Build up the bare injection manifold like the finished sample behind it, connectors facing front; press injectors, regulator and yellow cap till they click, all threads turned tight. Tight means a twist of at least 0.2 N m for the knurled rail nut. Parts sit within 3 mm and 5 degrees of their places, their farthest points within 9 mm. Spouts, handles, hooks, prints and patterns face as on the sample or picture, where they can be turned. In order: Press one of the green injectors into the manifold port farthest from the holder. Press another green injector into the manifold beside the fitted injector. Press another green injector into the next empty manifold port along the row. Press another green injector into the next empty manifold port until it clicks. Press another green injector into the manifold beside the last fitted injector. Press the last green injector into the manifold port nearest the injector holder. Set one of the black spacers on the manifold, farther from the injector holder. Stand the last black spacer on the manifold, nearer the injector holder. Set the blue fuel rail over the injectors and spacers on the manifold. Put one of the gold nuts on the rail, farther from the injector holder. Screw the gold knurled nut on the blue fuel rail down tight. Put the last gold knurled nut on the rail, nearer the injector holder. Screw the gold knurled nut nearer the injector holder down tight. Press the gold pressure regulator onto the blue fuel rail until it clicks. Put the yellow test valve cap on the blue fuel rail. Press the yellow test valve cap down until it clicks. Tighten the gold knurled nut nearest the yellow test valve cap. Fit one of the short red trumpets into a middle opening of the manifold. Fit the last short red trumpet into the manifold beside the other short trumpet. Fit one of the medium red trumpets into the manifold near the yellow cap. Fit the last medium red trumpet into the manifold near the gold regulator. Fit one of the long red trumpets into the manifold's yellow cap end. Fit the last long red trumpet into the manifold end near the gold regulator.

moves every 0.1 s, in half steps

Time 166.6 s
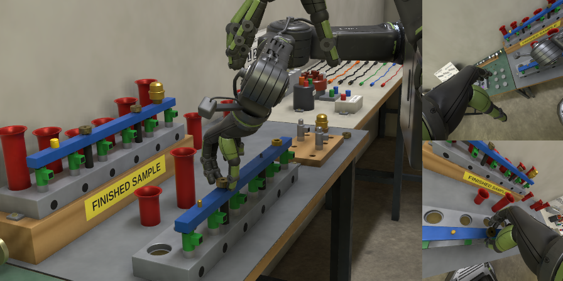C518 R503598492500600500438500578032t515523624i524571626m506570625r490540564l479538557e538544546 L522531427500600500597500476096t515512623i521394624m504394625r487393622l472396602e565541378

R503496503498408501500r500500502l500500501
R503498503499394498500l500500501e495504592
R503498503499392498500e499530597
R503498503498392501500l500501501e505544595
R503498503498392501500
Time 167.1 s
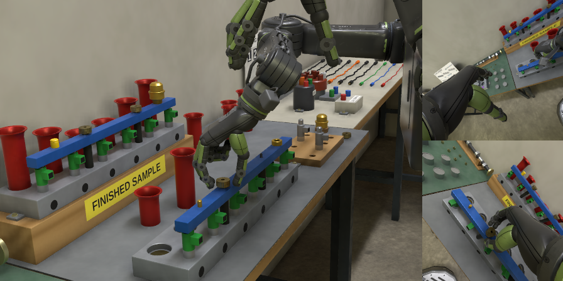C518 R503598492501600500400501496032t515523624i524571626m507570625r490540566l479539559e538546570 L522531427500600500597500476096t515512623i521394624m504394625r487393622l472396602e565541378

R503498503498394501500
R503498503500396500500e515506561 Le504504499
R501496502498404501500e513478538 Le504502499
R498496501498414501500e508480520
R498496501497422499500
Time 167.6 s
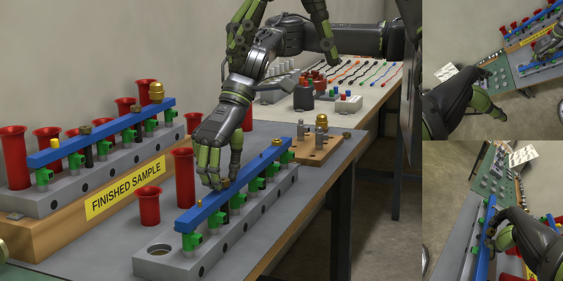C518 R503598492500600501442501419032t515523624i524571626m507570625r490540566l479539559e541546585 L522531427500600500597500476096t515512623i521394624m504394625r487393622l472396602e565541378

R501498502499422498500
R501496502500420500500
R501500502500416500500
R501498502500408500500e484524433
R503498501498400501500t500505500i500494500m500495500e484500416
